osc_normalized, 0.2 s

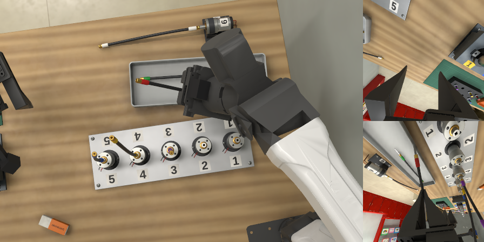R 367 -166 963, 30 42 -86, -91 39 -12, 5. L 411 203 948, 19 -6 -98, -22 97 -10, 75. Camera 266 -93 1642, 10 -2 -99, -20 -98 0

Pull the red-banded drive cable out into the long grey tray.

[0.100, -0.040, -0.149, -0.317, 0.089, 0.065, 0.95, 0.000, 0.000, 0.000, 0.000, 0.000, 0.000, -1.00]
